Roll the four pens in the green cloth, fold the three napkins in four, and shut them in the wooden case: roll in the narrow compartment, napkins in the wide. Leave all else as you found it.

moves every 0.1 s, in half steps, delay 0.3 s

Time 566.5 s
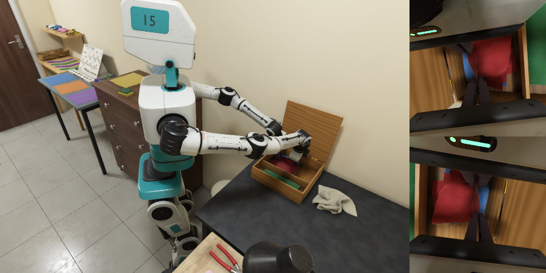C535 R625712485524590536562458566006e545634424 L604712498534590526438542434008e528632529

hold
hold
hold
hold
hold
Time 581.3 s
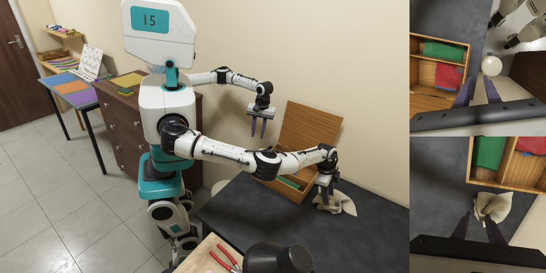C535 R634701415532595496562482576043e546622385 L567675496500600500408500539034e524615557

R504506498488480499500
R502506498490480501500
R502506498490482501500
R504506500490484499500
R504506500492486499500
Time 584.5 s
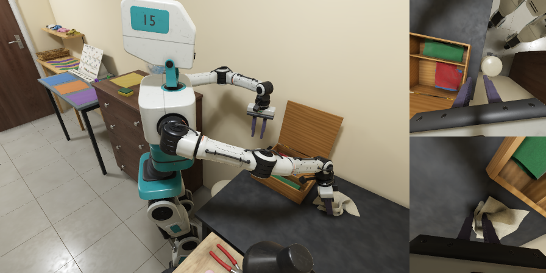C535 R639718413536593490531498595024e547632397 L567675496500600500408500539034e524615557

R500500500500500500490
R500502500500500500490
hold
hold
R500500500500500500503
R500500500500500500495
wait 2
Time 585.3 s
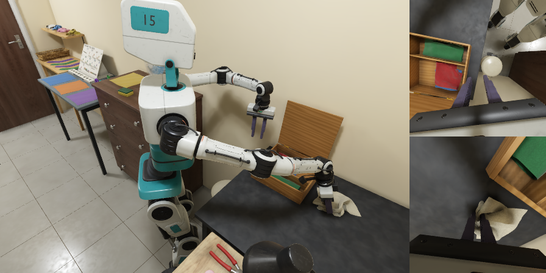C535 R639718413536593490531498595017e547633397 L567675496500600500408500539034e524615557

hold
hold
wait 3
R500500500500500500495
hold
hold
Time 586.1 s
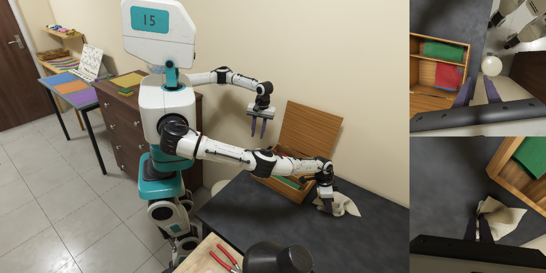C535 R639718413536593490531498595008e547632397 L567675496500600500408500539034e524615557

hold
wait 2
R498498498
R498494496500500502500
R497490494500500504500
R495488491
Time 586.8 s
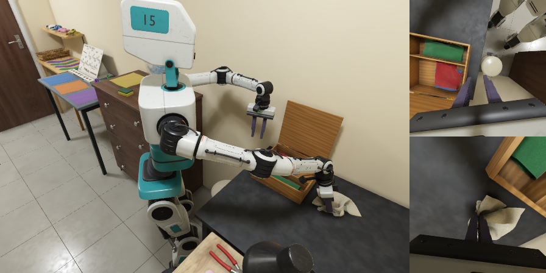C535 R639717413536593490531498595004e547632397 L567675496500600500408500539034e524615557

R492488485502500504500
R486492480503500506500
R481494476505502509500
R473496467505504511500
R466498458505504513500e490488461
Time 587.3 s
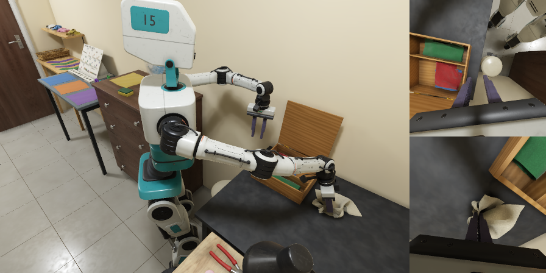C535 R638715411534594490531498595003e547631394 L567675496500600500408500539034e524615557

R459500451506506515500e489488457
R455500451506508515500e489492457
R453498451506510517500
R453498453508512519500
R451500454508512521500
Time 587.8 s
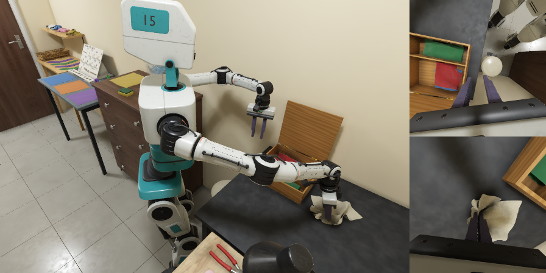C535 R630714401524597494535498594003e545628384 L567675496500600500408500539034e524615557

R448502456506512521500
R446500462506514521500
R447500470504518517500
R448500476501522512500
R452500483499522510500
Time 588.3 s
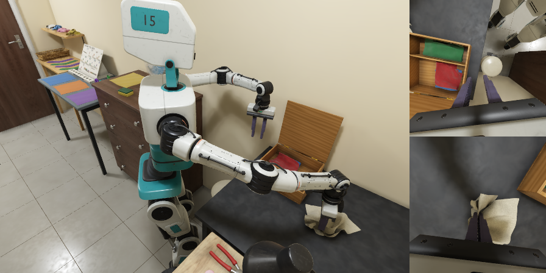C535 R617714388506600498545499589003e542628376 L567675496500600500408500539034e524615557

R453500485499522510500e483488470
R457502489499520508500
R463500492499518506500
R464500494499516506500
R470500497499512506500
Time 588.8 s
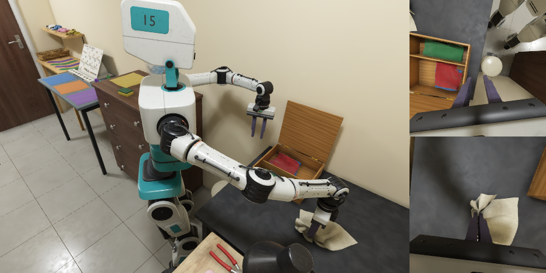C535 R604714381494600500561504579003e537626366 L567675496500600500408500539034e524615557

R484500498500506504500
hold
R500500500
hold
hold
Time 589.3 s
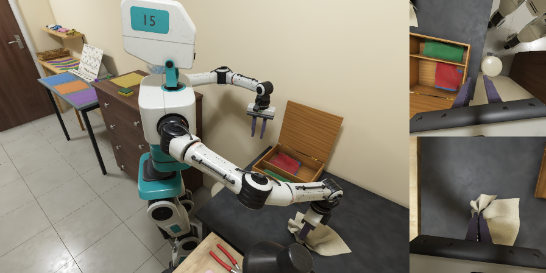C535 R595714379490599500570507571003e533625361 L567675496500600500408500539034e524615557

R498500502500502500500
R490500503498508500500 L496500504
R479500506498514500500 L491500509
R469500507498520500500 L489500513
R465500510498522498500 L487500513
R462500516498526498500 L485500512
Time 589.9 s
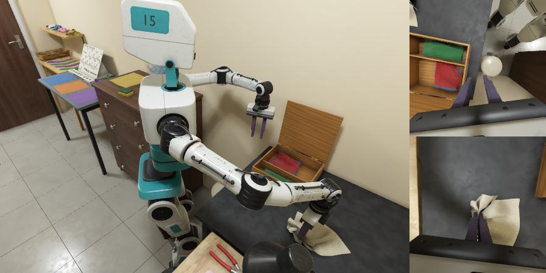C535 R594714380490599499573508568003e532625360 L567675497500600500408500539034e523615557

R460500520498528498500 L484500514
R461500522498526498500 L484500514
R463500524500526496500 L486500517
R467500525501524494500 L486500515
R471500523499522494500 L487500513
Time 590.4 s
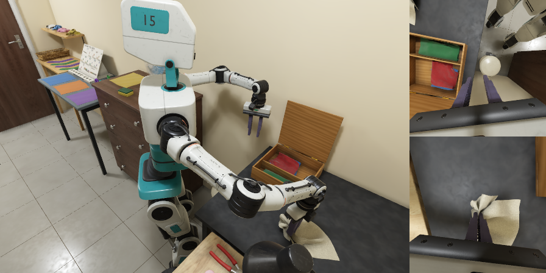C535 R584714384492600499587507549003e526624353 L563675500500600500408500539034e521615562

R476500521498518496500 L489500509
R482500520500514498500 L493500507
R489500511 Le497490506
R496500504500502500500
L500500500
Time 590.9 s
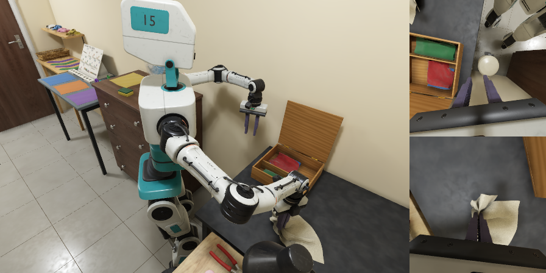C535 R576714390498600500595502531003e520623348 L559675504500600500408500539034e519616566

hold
R502500500
B500500499
R502500500 L500500498 B500500498
R502500502 L500500496 B500500496
R504500504e508494505 L501500494500502500500 B500500495
R505500507500498500500 L503500494 B500500493
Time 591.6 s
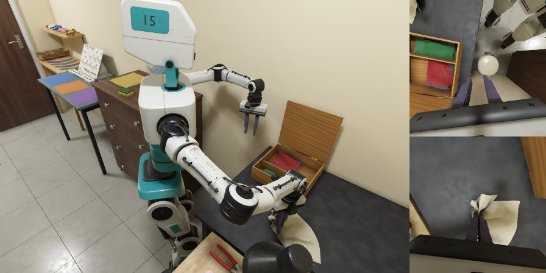C535 R575714391498600500596502529003e520623347 L559675504500600500408500540034e519614567

R505500509 L502500496 B500500492
R505502511500498500500 L502500496 B500500491
R509500513500496500500 L500500496500502500500 B500500489
R510500517 L501500494 B500500488
R512500517500496498500 L501500494 B500500487
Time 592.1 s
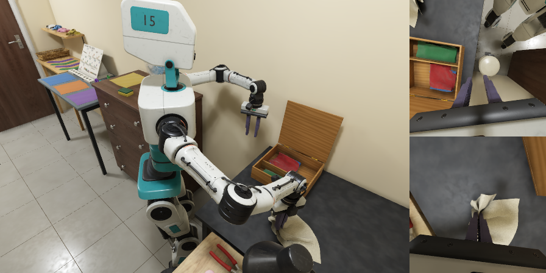C535 R574714389498600500596502528003e519622347 L561675500500600500410500543034e521614564

R512500519500496498500 L503500494 B500500485
R514500522500496500500 L502500496500502500500 B500500484
R515500524500494500500 L500500496 B500500483
R517500528500492500500 L500500496 B500500482
R519500528500494500500 L500500496 B500500481
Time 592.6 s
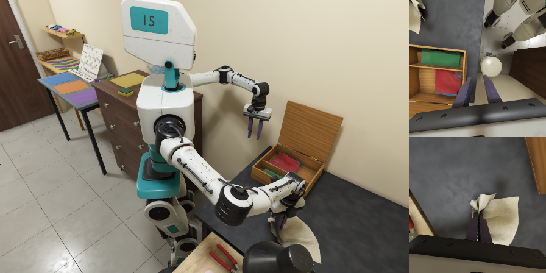C535 R573714388499600500596501526003e517623347 L563675493500600500412500548034e527614560

R519500530500494500500 L500500496500502500500 B500500480
R521500532500492500500 L500500496 B500500479
R520500534500492500500 L500500496 B500500478
R522500535500492500500 B500500478
R524500535500492498500 L500500498 B500500478
